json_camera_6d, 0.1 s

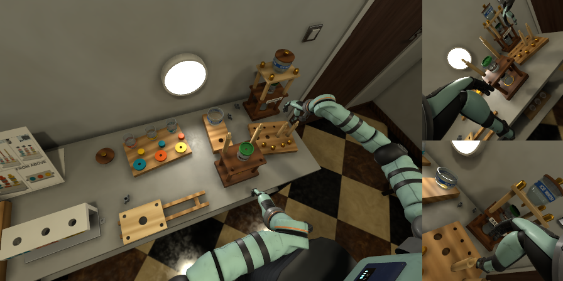R 377 -124 954, -8 49 87, -37 -82 43, 47, tips 13 9 104, 20 69 105, 6 69 105. L 169 229 682, -7 49 87, 26 85 -46, 77, tips 13 6 105, 20 -84 105, 5 -85 105. Base. Camera 965, 7 -49 -87
{"right": {"position": [0.377, -0.124, 0.954], "rotation": [-0.924, 0.291, -0.247, -0.374, -0.822, 0.430], "gripper": 0.047, "thumb": [0.013, 0.009, 0.104], "index": [0.020, 0.069, 0.105], "middle": [0.006, 0.069, 0.105]}, "left": {"position": [0.169, 0.229, 0.682], "rotation": [0.962, -0.198, 0.188, 0.265, 0.848, -0.459], "gripper": 0.077, "thumb": [0.013, 0.006, 0.105], "index": [0.020, -0.084, 0.105], "middle": [0.005, -0.085, 0.105]}, "base": [0.000, 0.000, 0.000]}

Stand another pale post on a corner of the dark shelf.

{"right": {"position": [0.392, -0.112, 0.978], "rotation": [-0.928, 0.283, -0.243, -0.365, -0.824, 0.434], "gripper": 0.048, "thumb": [0.013, 0.009, 0.104], "index": [0.020, 0.069, 0.105], "middle": [0.006, 0.070, 0.105]}, "left": {"position": [0.169, 0.229, 0.682], "rotation": [0.962, -0.198, 0.189, 0.265, 0.848, -0.458], "gripper": 0.077, "thumb": [0.013, 0.005, 0.105], "index": [0.020, -0.084, 0.105], "middle": [0.005, -0.085, 0.105]}, "base": [0.000, 0.000, 0.001]}
